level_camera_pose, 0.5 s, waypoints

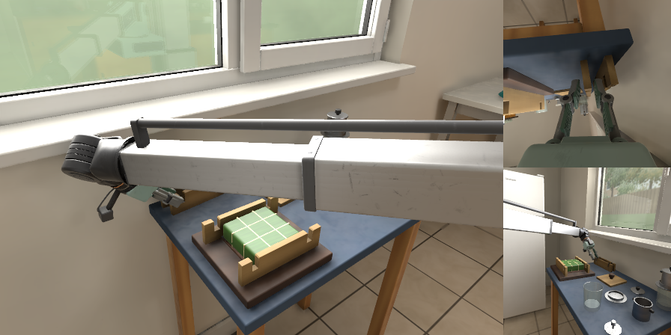R -177 441 652, 48 70 53, -65 -12 75, 24. Base. Camera 492, 1 48 88, 100 -2 0
R456610413548570553435488575024 B500500500

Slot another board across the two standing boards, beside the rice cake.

R456612413548570553435488575000
